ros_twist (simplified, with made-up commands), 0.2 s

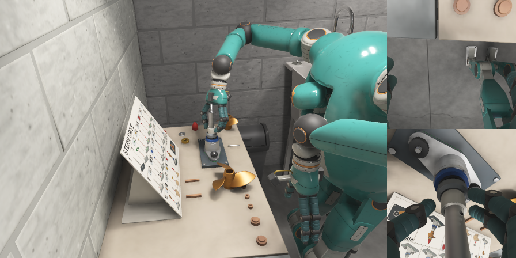R 441 -160 917, 21 25 -95, -72 70 3, 38, tips 0 -27 146, 12 27 147, -12 28 147. L 276 307 907, 0 0 -100, 0 -100 0, 126, tips 0 75 145, 12 -74 147, -12 -74 147. Base. Camera 535 842 1453, -2 -88 -47, -100 5 -5

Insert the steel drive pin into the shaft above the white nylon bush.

right_twist: {linear: {x: 0.000, y: 0.000, z: 0.000}, angular: {x: 0.00, y: 0.00, z: 0.00}}
right_gripper: {position: 0.040}
right_thumb: {thumb_x: 0.000, thumb_y: 0.000, thumb_z: 0.000}
right_index: {index_x: 0.000, index_y: 0.000, index_z: 0.000}
right_middle: {middle_x: 0.000, middle_y: 0.001, middle_z: -0.005}
left_twist: {linear: {x: 0.000, y: 0.000, z: 0.000}, angular: {x: 0.00, y: 0.00, z: 0.00}}
left_gripper: {position: 0.126}
left_thumb: {thumb_x: 0.000, thumb_y: 0.000, thumb_z: 0.000}
left_index: {index_x: 0.000, index_y: 0.000, index_z: 0.000}
left_middle: {middle_x: 0.000, middle_y: 0.000, middle_z: 0.000}
cmd_vel: {linear: {x: 0.000, y: 0.000}, angular: {z: 0.00}}
